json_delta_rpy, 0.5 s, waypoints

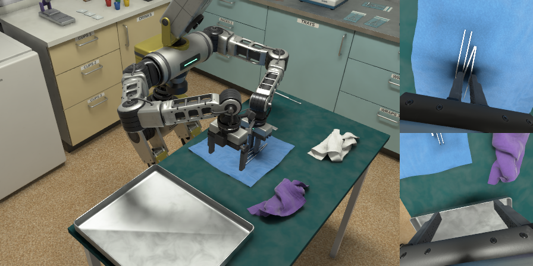R 494 -271 182, 0 0 -100, 100 -2 0, 110. L 439 -10 26, 0 0 -100, -100 2 0, 15. Base. Camera 1016 -1039 1003, -50 61 -62, 77 64 1

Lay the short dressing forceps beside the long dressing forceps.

{"right": {"position": {"x": -0.1, "y": -0.1, "z": 0.0}}, "left": {"position": {"x": -0.3, "y": 0.0, "z": 0.0}, "rotation": {"roll": 0.0, "pitch": 0.0, "yaw": 0.1}, "grip": 0.24}}
